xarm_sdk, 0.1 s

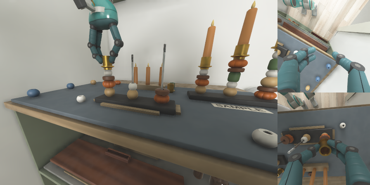R 506 73 156, -1 -1 -100, 43 90 -2, 19, tips 0 -17 145, 12 17 146, -12 22 146. L 405 341 187, 0 0 -100, -9 100 0, 42, tips 0 30 146, 12 -29 146, -12 -29 147. Base. Head -4 16. Camera 185 -6 132, 96 -7 -27, -7 -100 0
right.set_servo_cartesian([505.8, 72.6, 156.2, -179.1, -0.5, 154.6])
right.set_gripper_position(130)
right.move_thumb(0.0, -17.1, 144.6)
right.move_index(11.5, 16.8, 145.8)
right.move_middle(-11.5, 21.8, 146.4)
left.set_servo_cartesian([404.6, 340.7, 187.4, -179.8, -0.2, -174.6])
left.set_gripper_position(285)
left.move_thumb(0.0, 30.4, 145.6)
left.move_index(11.5, -29.2, 146.4)
left.move_middle(-11.5, -28.9, 146.7)
base.move(0.0, 0.0, 0.0)
head.move(-4.0, 15.6)

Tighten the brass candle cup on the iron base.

right.set_servo_cartesian([507.5, 71.6, 155.1, -178.9, -0.5, 154.6])
right.set_gripper_position(168)
right.move_thumb(0.0, -20.7, 144.9)
right.move_index(11.5, 20.0, 146.1)
right.move_middle(-11.5, 25.5, 146.6)
left.set_servo_cartesian([405.0, 340.3, 187.3, -179.9, -0.2, -174.7])
left.set_gripper_position(289)
left.move_thumb(0.0, 30.9, 145.5)
left.move_index(11.5, -29.3, 146.3)
left.move_middle(-11.5, -29.0, 146.6)
base.move(-0.1, -0.1, 0.0)
